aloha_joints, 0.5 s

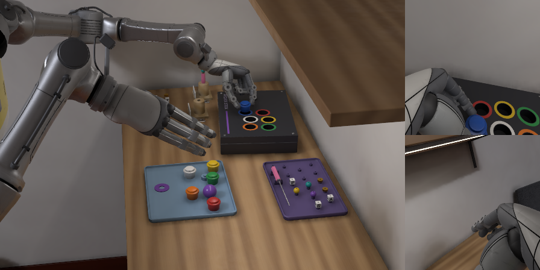R joints 20 77 17 132 -122 88 -72, 534 -350 1123, 60 45 -66, 61 -79 2, 104, tips 9 -10 133, 25 112 135, 7 113 135, -11 113 131. L joints 39 61 -37 80 -113 39 -122, 741 314 849, 23 -57 -79, -92 -40 2, 18, tips 15 -26 134, 16 -72 135, 7 -48 73, -11 -44 65. Torso joints 659. Base. Camera 488 -1433 1680, 6 88 -47, 100 -9 -2
[0.679, 1.062, -0.649, 1.405, -1.980, 0.682, -2.128, 0.17, 0.015, -0.026, 0.134, 0.016, -0.072, 0.135, 0.007, -0.048, 0.073, -0.011, -0.044, 0.065, 0.347, 1.339, 0.304, 2.306, -2.126, 1.528, -1.261, 1.00, 0.009, -0.010, 0.133, 0.025, 0.112, 0.135, 0.007, 0.113, 0.135, -0.011, 0.113, 0.131, 0.659, 0.000, 0.000, 0.000]

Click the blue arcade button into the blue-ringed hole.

[0.671, 1.051, -0.648, 1.377, -1.932, 0.668, -2.166, 0.02, 0.014, -0.031, 0.133, 0.017, -0.067, 0.134, 0.007, -0.048, 0.073, -0.011, -0.045, 0.065, 0.347, 1.339, 0.304, 2.306, -2.126, 1.528, -1.261, 1.00, 0.009, -0.010, 0.133, 0.025, 0.112, 0.135, 0.007, 0.113, 0.135, -0.011, 0.113, 0.131, 0.659, 0.000, 0.000, 0.000]
